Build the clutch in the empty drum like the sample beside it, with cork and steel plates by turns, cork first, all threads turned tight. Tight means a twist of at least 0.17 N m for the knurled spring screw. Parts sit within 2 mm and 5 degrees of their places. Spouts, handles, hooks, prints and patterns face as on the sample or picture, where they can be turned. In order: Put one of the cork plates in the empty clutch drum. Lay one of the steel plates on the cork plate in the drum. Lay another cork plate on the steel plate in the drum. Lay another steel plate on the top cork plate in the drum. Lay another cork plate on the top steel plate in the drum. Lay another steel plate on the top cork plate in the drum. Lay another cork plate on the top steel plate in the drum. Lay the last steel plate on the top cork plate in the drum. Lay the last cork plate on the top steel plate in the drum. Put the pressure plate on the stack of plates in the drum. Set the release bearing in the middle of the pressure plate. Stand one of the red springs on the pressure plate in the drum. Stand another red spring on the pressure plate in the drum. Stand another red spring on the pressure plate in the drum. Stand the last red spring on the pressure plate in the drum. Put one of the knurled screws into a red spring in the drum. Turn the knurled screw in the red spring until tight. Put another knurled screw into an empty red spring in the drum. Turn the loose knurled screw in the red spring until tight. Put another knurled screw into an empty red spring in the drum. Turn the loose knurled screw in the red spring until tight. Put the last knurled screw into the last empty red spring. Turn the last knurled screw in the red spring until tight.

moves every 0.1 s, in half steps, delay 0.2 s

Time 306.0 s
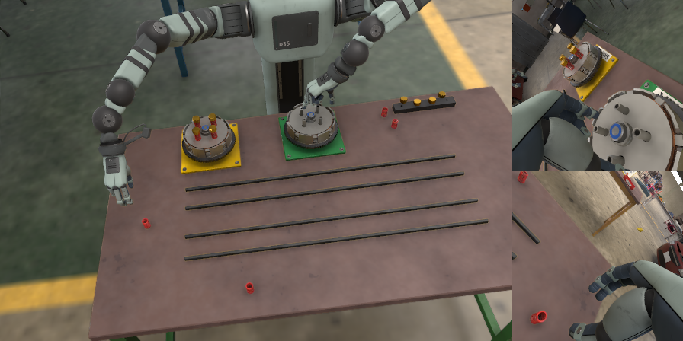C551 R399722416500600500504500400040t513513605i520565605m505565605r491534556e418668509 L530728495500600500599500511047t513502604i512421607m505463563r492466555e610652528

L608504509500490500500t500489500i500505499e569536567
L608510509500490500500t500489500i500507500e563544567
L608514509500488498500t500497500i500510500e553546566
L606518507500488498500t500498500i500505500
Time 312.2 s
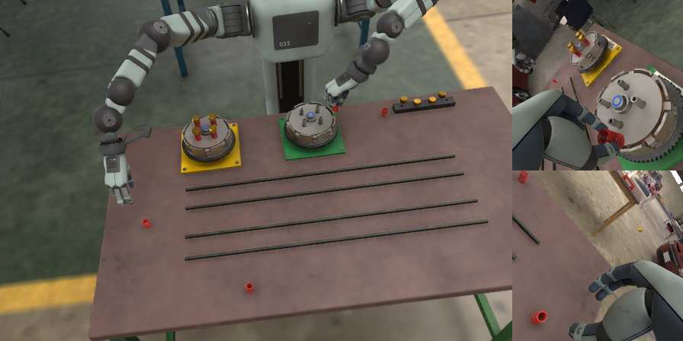C551 R400722416500600500504499400040t513513605i520565605m505565605r491534556e418668509 L538725490499600500599501516007t513475604i514450605m505462553r492465548e616653532

L442514492500506502500
L464520494
L484516499
Lt503488497i501511497r500499499
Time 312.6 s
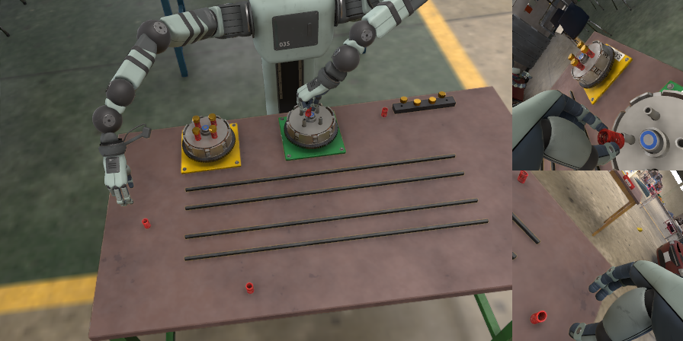C551 R399722416500600500504500400040t513513605i520565605m505565605r491534556e418668509 L519726487499600501600501510007t513475604i514450605m505462553r492465548e602652521

hold
hold
hold
hold
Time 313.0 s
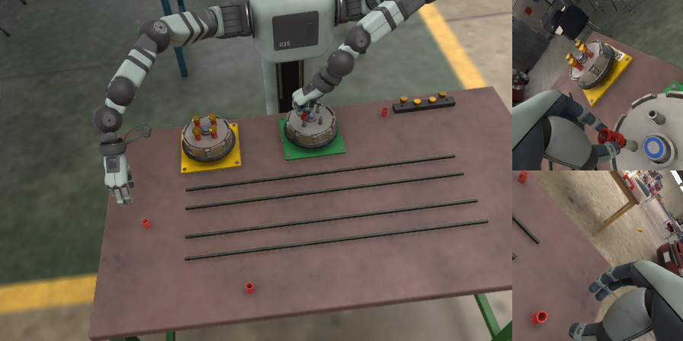C551 R400722416500600500504500400040t513513605i520565605m505565605r491534556e418668509 L517728487498600500600502510007t514475604i513449605m506462552r492464547e600653519

hold
L504498502
hold
hold
L502500502
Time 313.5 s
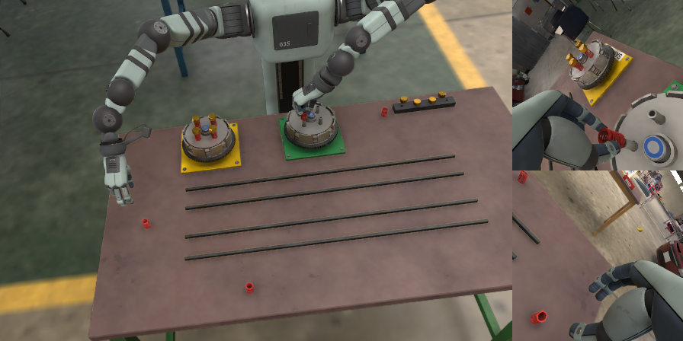C551 R400722416500600500504500400040t513513605i520565605m505565605r491534556e418668509 L517728486498600500600502510007t514474604i513449606m506462552r492464547e600653519

hold
L502502502
L504506504t500489497i502513496
L504508506
L502508504
L502510502
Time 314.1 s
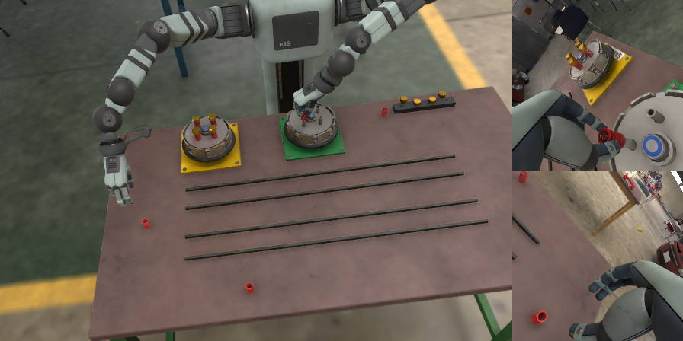C551 R400722416500600500504500400040t513513605i520565605m505565605r491534556e418668509 L517729487498600500600502509007t514475604i513449606m506462552r492464547e600653519

L502510502
L502510502
L502510502
L502510502
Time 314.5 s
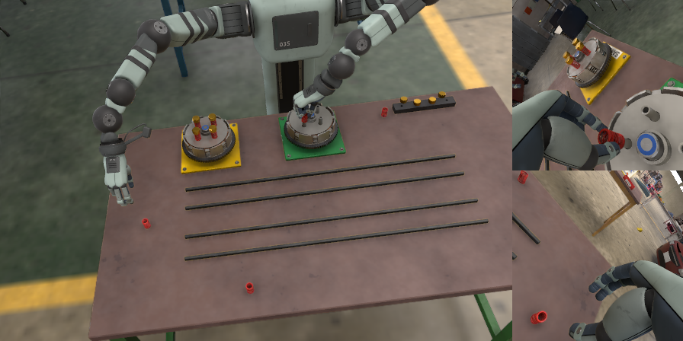C551 R400722416500600500504500400040t513513605i520565605m505565605r491534556e418668509 L518731487498600500600502510007t513475604i513449606m506462552r492464547e600654518

L502508502
L502508502
L502510502
L502510502
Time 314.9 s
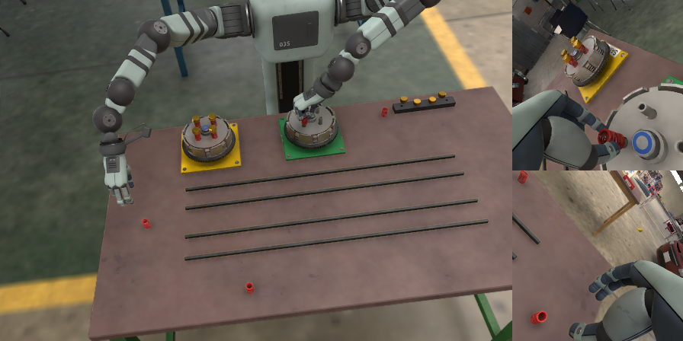C551 R400722416500600500504500400040t513513605i520565605m505565605r491534556e418668509 L518733487498600500600502510007t513475604i513449606m506462552r492464547e600655517

L502510502
L502508502
hold
hold
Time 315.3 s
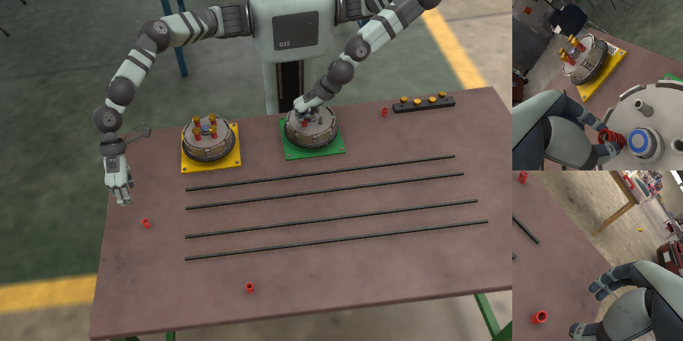C551 R400722416500600500504500400040t513513605i520565605m505565605r491534556e418668509 L518736487498600500600502509007t513475604i513449606m506462552r492464547e599656516

hold
Lt501494498i501506498
Lt501500500i500501500
Lt500501500i500499500
hold
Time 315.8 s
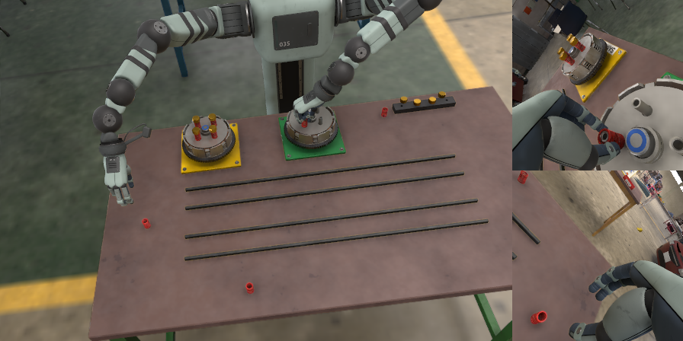C551 R400722416500600500504499400040t513513605i520565605m505565605r491534556e418668509 L517736487498600500600502510007t513475604i513449606m506462552r492464547e599656516

Lt500501500i500499500
hold
Lt500505500i500495500
Lt500507500i500492499m500500502r500501504
Lt500505500m500501506
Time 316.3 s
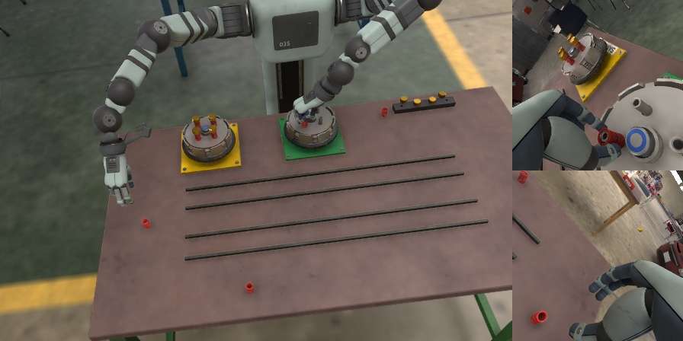C551 R400722416500600500504500400040t513513605i520565605m505565605r491534556e418668509 L518736487498600500600502510010t513477605i513447606m506462552r492464547e599656516

Lt500502500m500500506r500501504
Lt500499500m500500505r500501504
Lm500500504r500501504
Lm500501503r500501503
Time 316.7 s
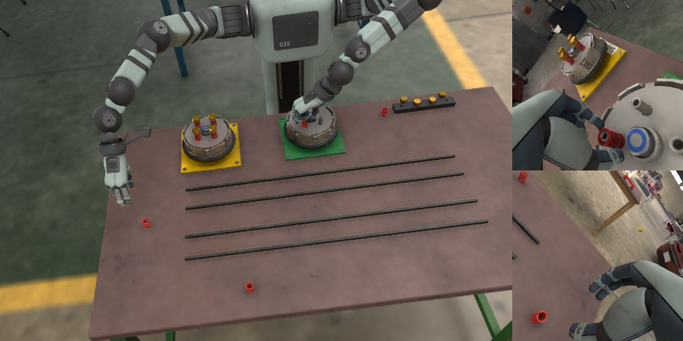C551 R400722416500600500504500400040t513513605i520565605m505565605r491534556e418668509 L518736487498600500600502510019t513483605i513439605m506463559r492465552e599656516

Lm500501502
L502496504
L502492504m500500501r500500501
L506482504
L514468507
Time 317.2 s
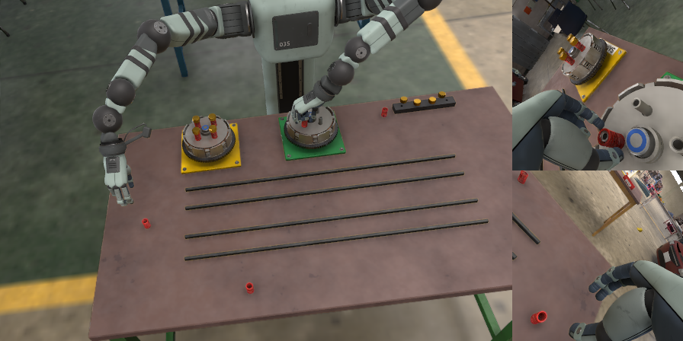C551 R400722416500600500504500400040t513513605i520565605m505565605r491534556e418668509 L518736487498600500600502510018t513482605i513439605m506464562r492466555e599656516

L533464513
L559472523500502500500
L583484532e568504549
L595492536500502500500e578512559
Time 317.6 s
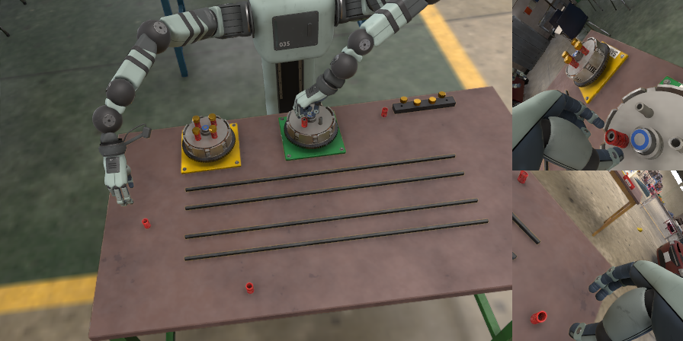C551 R399722416500600500504500400040t513513605i520565605m505565605r491534556e418668509 L521730488498600500600502510018t513482605i513439605m506464562r492466556e603653521

L598496538500502500500e573516567
L598500538500504498500e567522571
L598504538
L596508538
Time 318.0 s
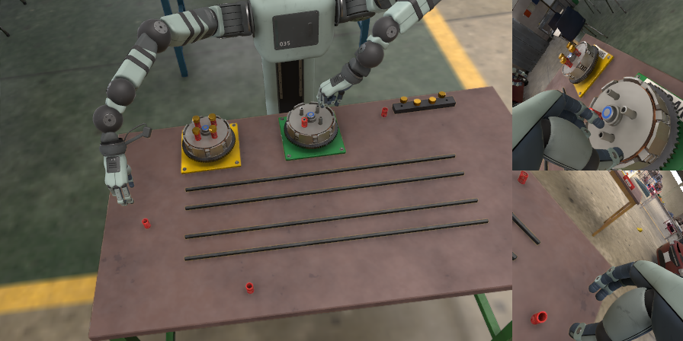C551 R400722416500600500504499400040t513513605i520565605m505565605r491534556e418668509 L543728496498600500600502508018t513482605i513439605m506464562r492466556e623657538

L598512538500502498500
L597518536500504498500
L595526536
L593534534500502498500e534570555
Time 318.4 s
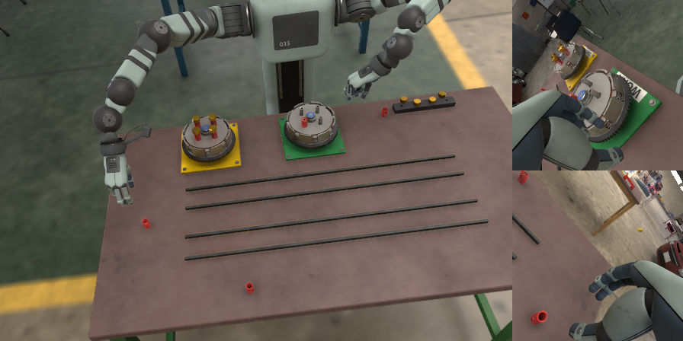C551 R400722416500600500504500400040t513513605i520565605m505565605r491534556e418668509 L562730503499600499600501507018t513482605i513439605m506464562r492466556e632663552

L583542530500502498500e528576543
L565548525502502498500e519560529
L545550518
L526546509
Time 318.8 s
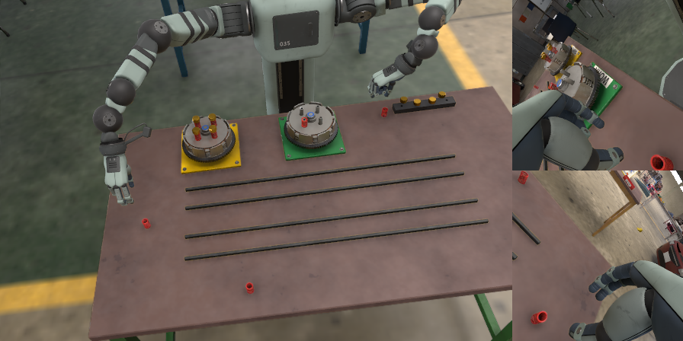C551 R400722416500600499504499400040t513513605i520565605m505565605r491534556e418668509 L581737510499600499600501504018t513482605i513439605m506464562r492466556e640678565

L510532504
hold
L502500502
hold
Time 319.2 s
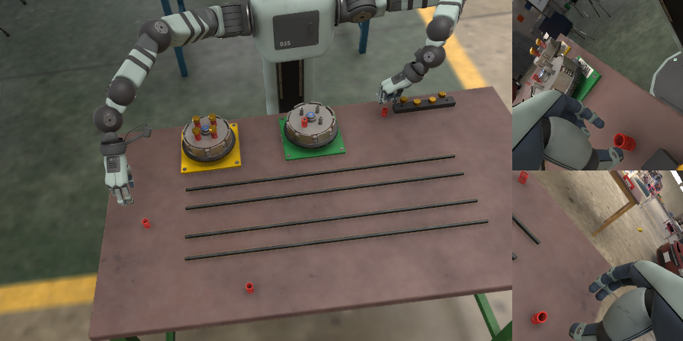C551 R400722416500600500504500400040t513513605i520565605m505565605r491534556e418668509 L587747512500600500600500504018t513482605i513439605m506464562r492466556e642685567

hold
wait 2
L498500502
hold
hold
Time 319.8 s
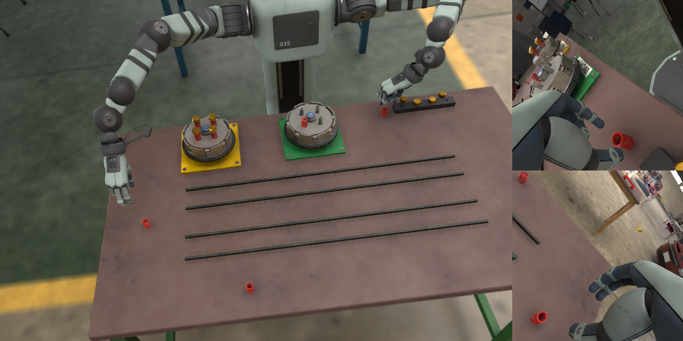C551 R400722416500600499504499400040t513513605i520565605m505565605r491534556e418668509 L588747512500600500600500504018t513482605i513439605m506464562r492466556e642685567

L500498502
hold
L500502502
L494518502
L490536500
L492538500
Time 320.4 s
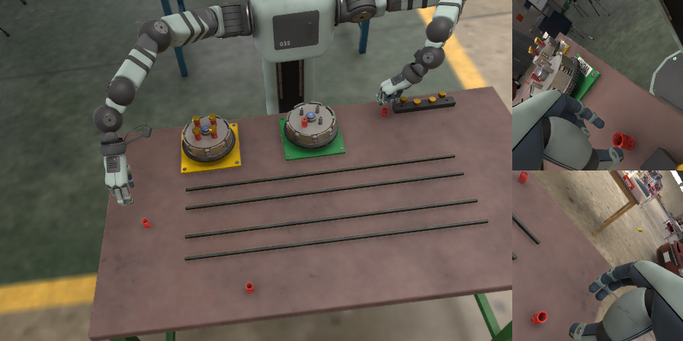C551 R400722416500600499504499400040t513513605i520565605m505565605r491534556e418668509 L587748512500600500600500504018t513482605i513439605m506464562r492466556e642685567

L498532502
L500518502
hold
hold
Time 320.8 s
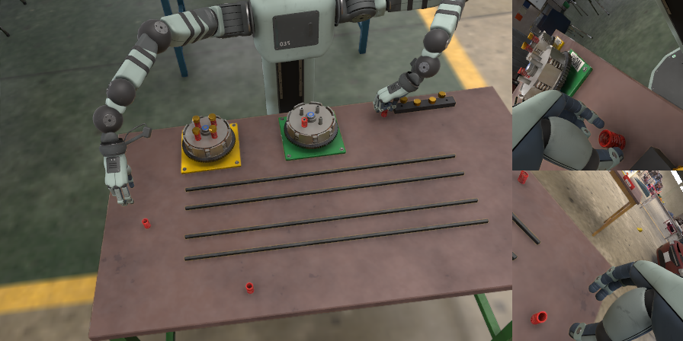C551 R400722416500600500504500400040t513513605i520565605m505565605r491534556e418668509 L586756511500600501600500504018t513482605i513439605m506464562r492466556e641684564

hold
Lt500496500i500502500
Lt500495500i500504500
Lt500495500
Lt499495500i500504500
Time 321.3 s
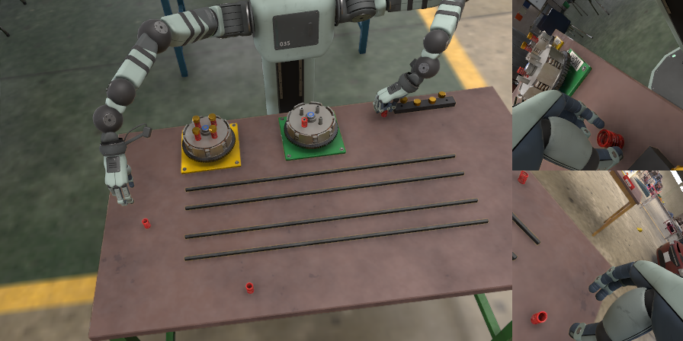C551 R400722416500600499504499400040t513513605i520565605m505565605r491534556e418668509 L586756511500600500600500504016t513480605i513440605m506464562r492466556e641684564

Lt499496500i500504500
Lt500496500
Lt500496500i500504500
Lt500499500i500501500
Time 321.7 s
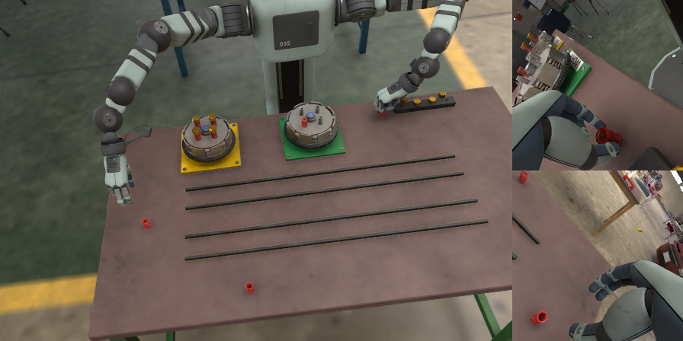C551 R400722416500600500504499400040t513513605i520565605m505565605r491534556e418668509 L586756511500600500600500504008t513474605i513445605m506464562r492466556e641684564

Lt500495498i500505499m500500499r500500499
Lt501490496i502510497m500500497r500500497
Lt501488496i502512496
Lm500500497r500500498
